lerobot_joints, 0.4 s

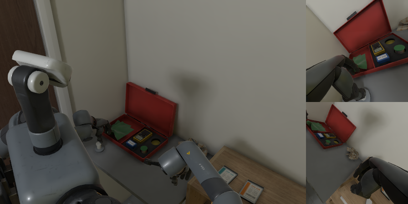R joints 69 51 -76 115 -132 57 -124, 448 37 996, 1 0 -100, 84 55 1, 20, tips 17 28 124, 25 66 125, 6 65 125, -14 65 121. L joints -42 38 9 123 8 -51 53, 333 520 891, 7 1 -100, -78 -62 -6, 51, tips 17 -13 123, 27 -81 125, 6 -81 124, -16 -81 121. Torso joints 753. Base. Camera 5 -552 1855, 41 71 -57, 87 -50 0
{"right_j1.pos": 69.1, "right_j2.pos": 51.2, "right_j3.pos": -76.4, "right_j4.pos": 114.9, "right_j5.pos": -131.7, "right_j6.pos": 56.9, "right_j7.pos": -124.2, "right_grip.pos": 21, "right_thumb_x.pos": 17.1, "right_thumb_y.pos": 28.4, "right_thumb_z.pos": 123.6, "right_index_x.pos": 25.2, "right_index_y.pos": 65.5, "right_index_z.pos": 124.5, "right_middle_x.pos": 5.6, "right_middle_y.pos": 65.0, "right_middle_z.pos": 124.6, "right_ring_x.pos": -14.2, "right_ring_y.pos": 65.1, "right_ring_z.pos": 121.2, "left_j1.pos": -42.3, "left_j2.pos": 37.9, "left_j3.pos": 9.4, "left_j4.pos": 122.6, "left_j5.pos": 8.2, "left_j6.pos": -50.9, "left_j7.pos": 53.4, "left_grip.pos": 53, "left_thumb_x.pos": 17.1, "left_thumb_y.pos": -13.0, "left_thumb_z.pos": 123.1, "left_index_x.pos": 26.6, "left_index_y.pos": -80.7, "left_index_z.pos": 124.8, "left_middle_x.pos": 5.6, "left_middle_y.pos": -81.0, "left_middle_z.pos": 124.4, "left_ring_x.pos": -15.6, "left_ring_y.pos": -81.0, "left_ring_z.pos": 121.1, "t1.pos": 753.0, "forward.pos": 0.0, "left.pos": 0.0, "turn_left.pos": 0.0}

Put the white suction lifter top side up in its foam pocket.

{"right_j1.pos": 69.1, "right_j2.pos": 51.1, "right_j3.pos": -76.4, "right_j4.pos": 114.8, "right_j5.pos": -131.7, "right_j6.pos": 56.9, "right_j7.pos": -124.2, "right_grip.pos": 21, "right_thumb_x.pos": 17.0, "right_thumb_y.pos": 28.5, "right_thumb_z.pos": 123.9, "right_index_x.pos": 25.1, "right_index_y.pos": 65.1, "right_index_z.pos": 124.3, "right_middle_x.pos": 5.6, "right_middle_y.pos": 64.7, "right_middle_z.pos": 124.6, "right_ring_x.pos": -14.5, "right_ring_y.pos": 65.2, "right_ring_z.pos": 121.2, "left_j1.pos": -45.9, "left_j2.pos": 34.0, "left_j3.pos": 11.2, "left_j4.pos": 124.0, "left_j5.pos": 3.6, "left_j6.pos": -52.0, "left_j7.pos": 55.3, "left_grip.pos": 54, "left_thumb_x.pos": 17.2, "left_thumb_y.pos": -12.9, "left_thumb_z.pos": 123.1, "left_index_x.pos": 26.9, "left_index_y.pos": -80.9, "left_index_z.pos": 124.8, "left_middle_x.pos": 5.6, "left_middle_y.pos": -81.3, "left_middle_z.pos": 124.4, "left_ring_x.pos": -15.9, "left_ring_y.pos": -81.2, "left_ring_z.pos": 121.1, "t1.pos": 753.0, "forward.pos": 0.1, "left.pos": -0.2, "turn_left.pos": 0.0}
